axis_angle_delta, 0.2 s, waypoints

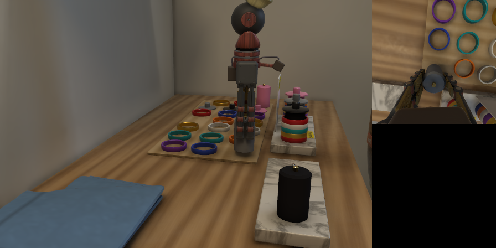R 530 44 81, 0 0 -100, 8 -100 0, 52. Base. Camera 505 1030 372, 17 -95 -27, -98 -18 -1

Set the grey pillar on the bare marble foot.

position: -0.2 0.5 2.1; rotation: -0.01 0.01 1.00 5.9; gripper: 4.4
base: 0.0 0.0 0.0
